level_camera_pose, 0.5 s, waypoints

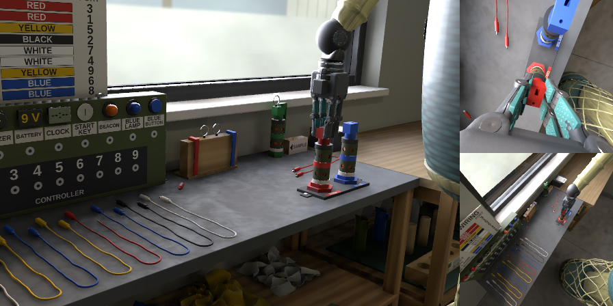R 256 254 1296, 0 100 0, 69 0 -72, 23. Base. Camera 423, 1 24 97, 100 -5 0
R564564574500600500569500428023 B500500500

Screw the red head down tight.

R564563574499600499568500427041
